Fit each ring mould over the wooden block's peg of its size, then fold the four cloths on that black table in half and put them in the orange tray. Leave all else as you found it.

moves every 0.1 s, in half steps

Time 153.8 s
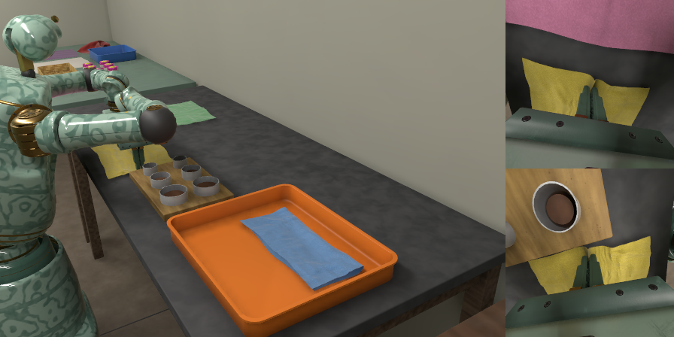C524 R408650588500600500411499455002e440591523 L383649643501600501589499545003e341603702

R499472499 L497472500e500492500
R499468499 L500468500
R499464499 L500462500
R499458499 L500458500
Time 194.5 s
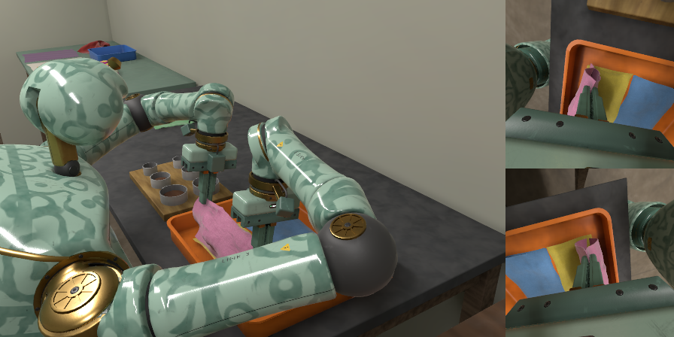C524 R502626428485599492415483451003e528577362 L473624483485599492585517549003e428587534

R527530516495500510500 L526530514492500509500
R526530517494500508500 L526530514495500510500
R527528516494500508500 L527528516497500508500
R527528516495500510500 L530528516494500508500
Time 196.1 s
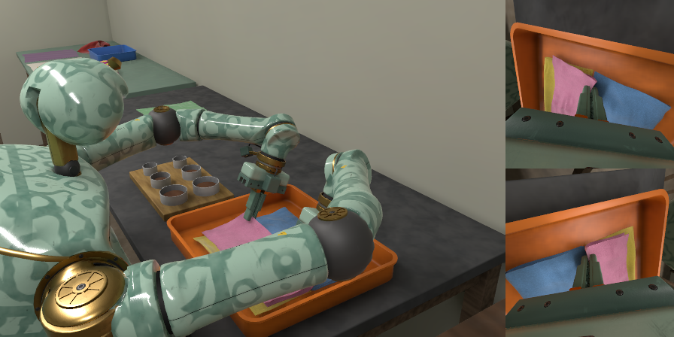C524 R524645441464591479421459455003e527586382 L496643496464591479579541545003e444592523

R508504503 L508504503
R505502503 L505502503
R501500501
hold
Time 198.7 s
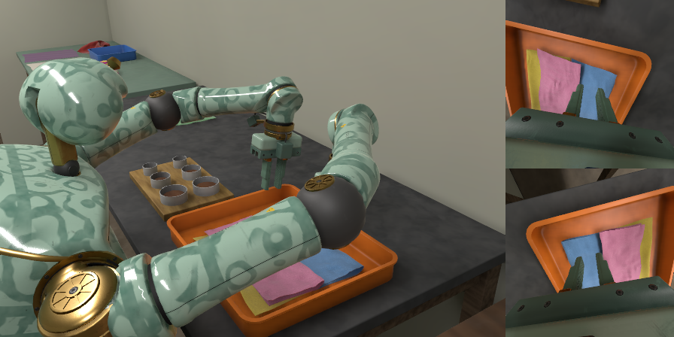C524 R538627449488599493414486451024e524575383 L509626504488599493586514549025e445582520

R548494527509500484500 L548494527510500481500
R540502523508500488500 L540502523506500486500
R529504517506500489500 L530504516505500490500
R518502511505500493500 L519502510505500493500
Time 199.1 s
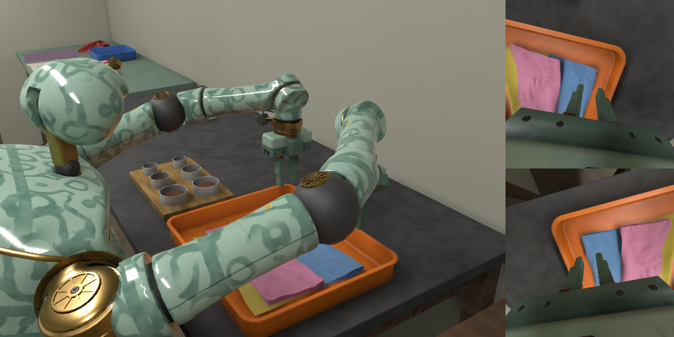C524 R548627454499600499413499450024e523576387 L519626509499600499587501549025e448582518

R507500505502500496500
R501498501 L501498501
hold
hold
hold
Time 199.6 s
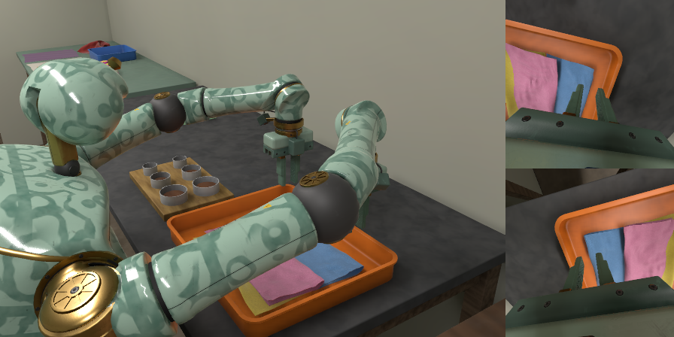C524 R549627455500600500413500450024e523576387 L520626510500600500587500549025e448582517

B500502500
B500506500
B501511500
B501515500
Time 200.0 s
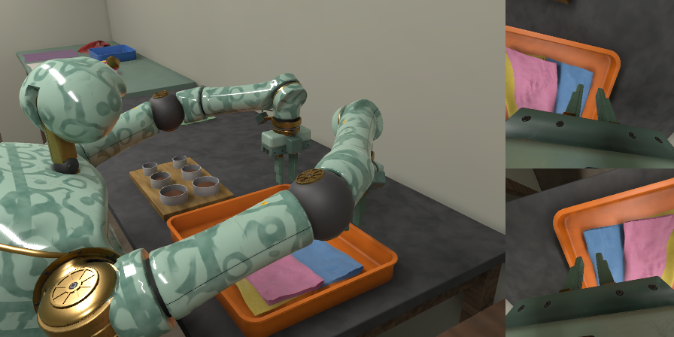C524 R547627458500600500413500450024e521576389 L518626513500600500587500549025e447582520

B501519500
B501523500
B502528500
B502532500
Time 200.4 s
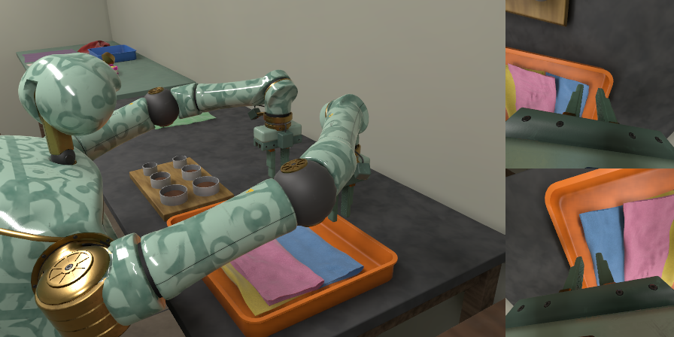C524 R542627468500600500413500450024e517576399 L513626522500600500587500549025e443582529

B502536500
B502539500
B502543499
B502547500
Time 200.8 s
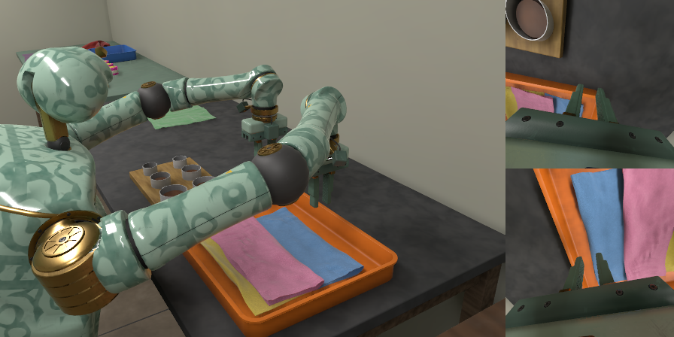C524 R535627481500600500413500451024e509576414 L506626536500600500587500549025e435582544

B503550500
B503553500
B503556500
B503559500
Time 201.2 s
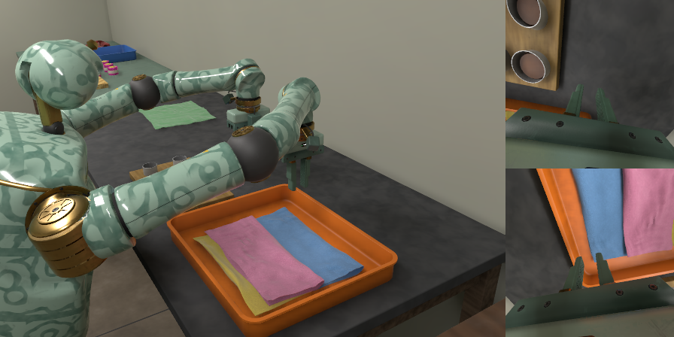C524 R523627505500600500413500450024e499576435 L494626560500600500587500549025e424582565

B504562500
B504563500
B504565499
B503567499
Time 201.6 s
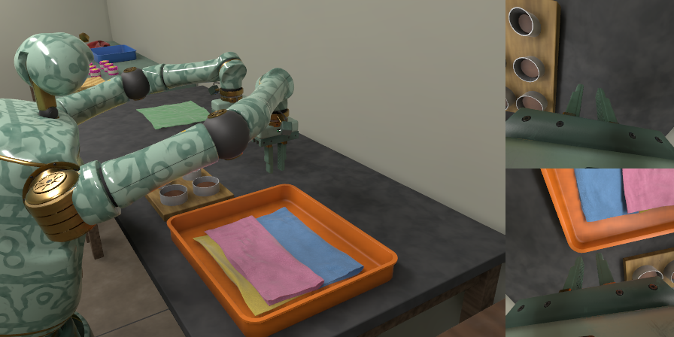C524 R511627531500600500413500451024e486576460 L482626586500600500587500549025e412582590

B503569500
B504570500
B504573500
B504573500
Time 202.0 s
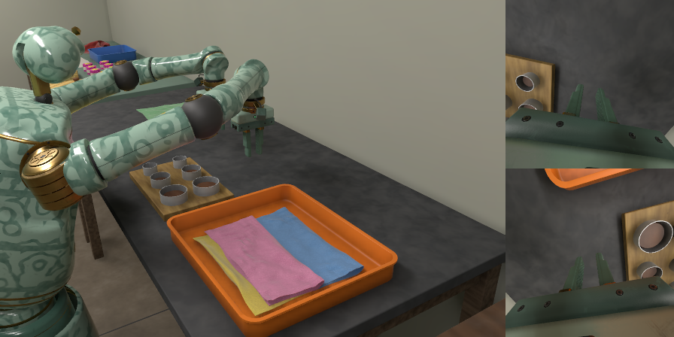C524 R497627559500600500413500451024e472576488 L467626614500600500587500549025e398582618

B504574500
B504574500
B504574500
B504574499
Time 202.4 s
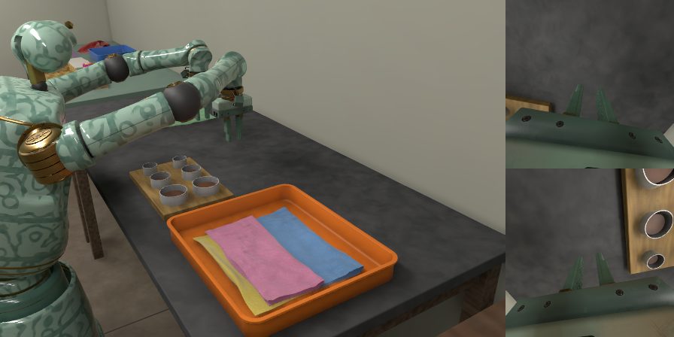C524 R482627589500600500413500451024e457576517 L453626643500600500587500549025e383582648

B504573500
B504573500
B504572500
B504570499
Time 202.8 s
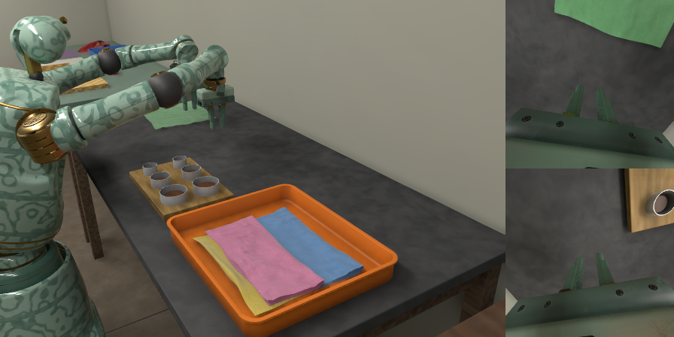C524 R469627614500600500413500451024e443576546 L440626669500600500587500549025e369582677

B504569499
B504567500
B504566500
B503564500
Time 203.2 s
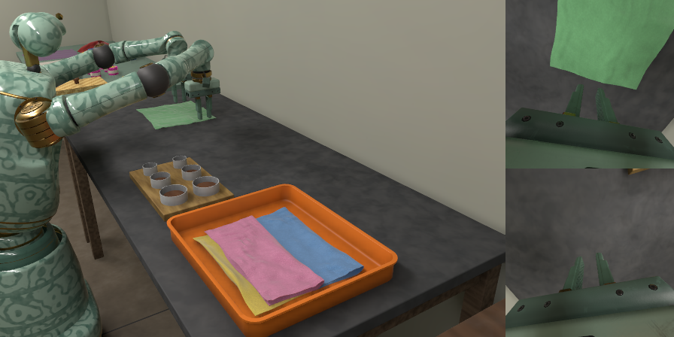C524 R454627644500600500413500451024e429576573 L425626699500600500587500549025e356582704

B503562500
B503558500
B503555500
B503552500
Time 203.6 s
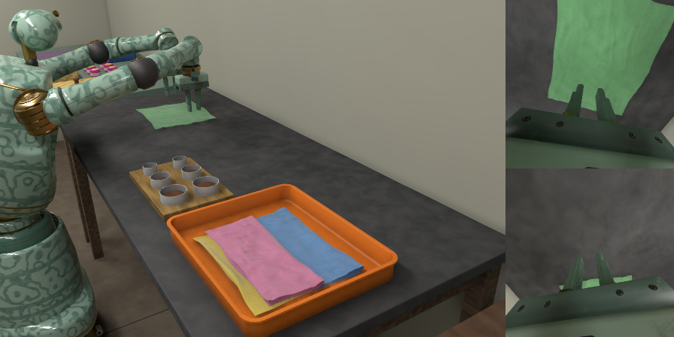C524 R444627664500600500413500451024e418576596 L415626719500600500587500549025e344582727

B503550500
B503546500
B502542500
B502539500
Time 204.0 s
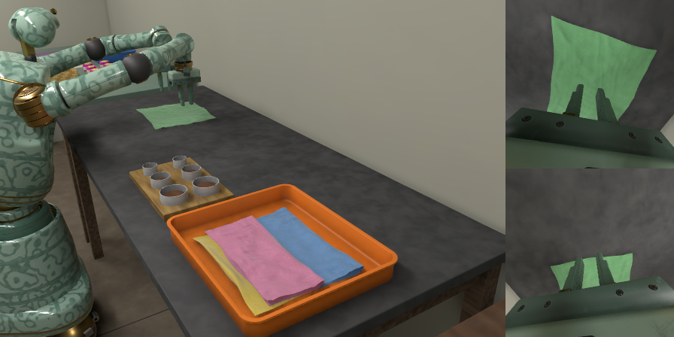C524 R434627684500600500413500451024e409576615 L405626739500600500587500549025e335582746

B502535500
B502531500
B501526500
B501522499
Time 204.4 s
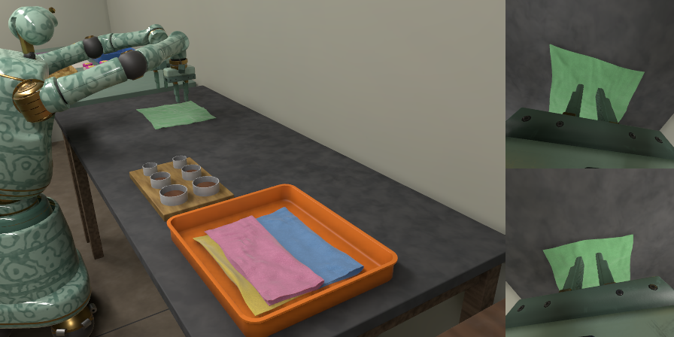C524 R429627695500600500413500451024e402576628 L400626750500600500587500549025e329582758

B501518499
B501514500
B501510501
B500505500
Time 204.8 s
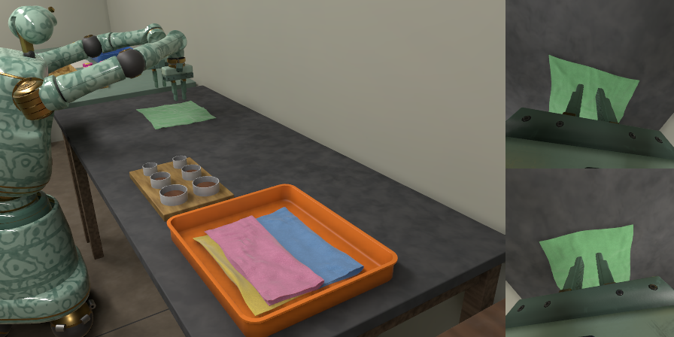C524 R426627701500600500413500451024e399576633 L397626756500600500587500549025e326582764

hold
hold
hold
hold
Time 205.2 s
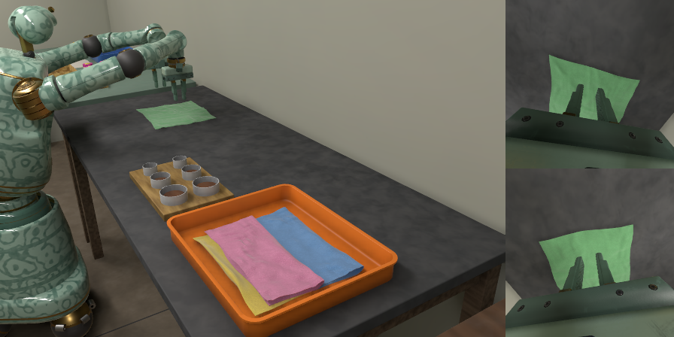C524 R426627701500600500413500451024e399576633 L397626756500600500587500549025e326582764

hold
hold
R499504499500500500532 L500504500500500500532
R501510499 L503510500
R503518497500502500500 L506518500500502500500
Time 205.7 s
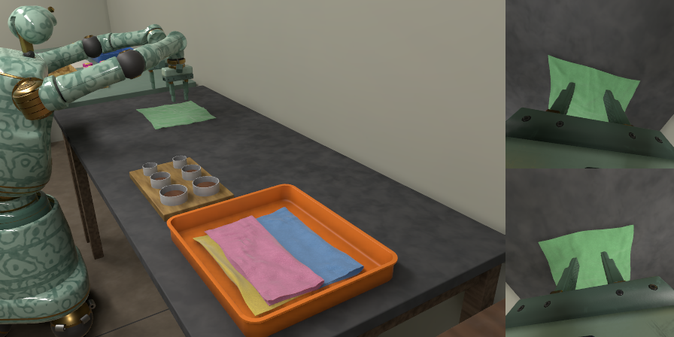C524 R426628701500600500413500451042e399576633 L397626756500600500587500549054e326583764

R504524496 L507524502
R504530496500504500500 L510530502500502500500
R506532497 L510532502501504499500
R506532497500502500500 L508532500
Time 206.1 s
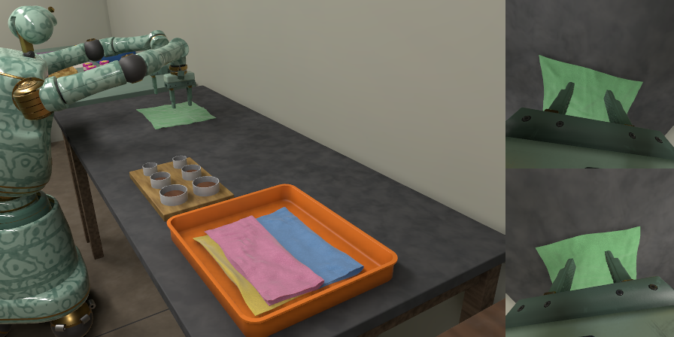C524 R427635700500600500412500453056e401580633 L400634756500600500588500547057e328586763

R504530496500502500500 L508528500
R503528497501502499500 L506528500499502499500
R501528499 L503528500
R501524499500502500500 L501526501
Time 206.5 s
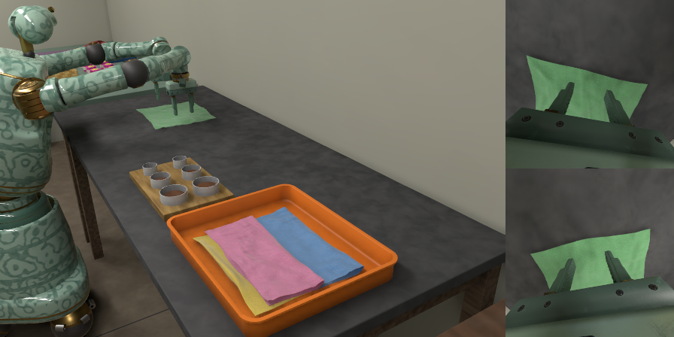C524 R428642700500600500411500454056e402584632 L401640757501600500589500546057e329590762

R500522497 L503524500
R500522497 L501520499
R500520500 L499518499
R499516501 L497516500
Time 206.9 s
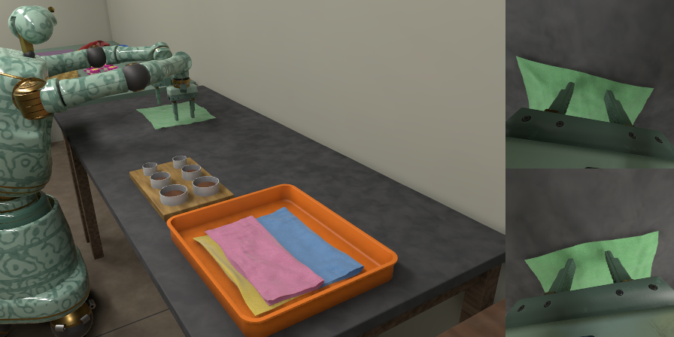C524 R429647700500600500411500455056e402587632 L402645757501600500589499546057e329593762

R499514499 L497514500
R499512499 L499512499
R499512499 L499512499
R500510500 L500510500
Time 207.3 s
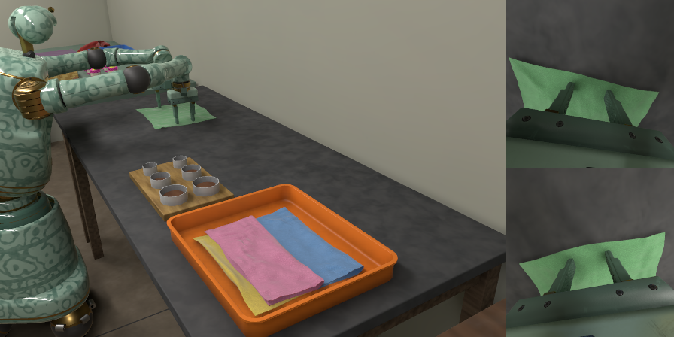C524 R429650700500600500411500455056e402589632 L402649757501600500589499546057e329595763

R500506500 L500508500
R499506499 L499508499
R500508500
L500508500
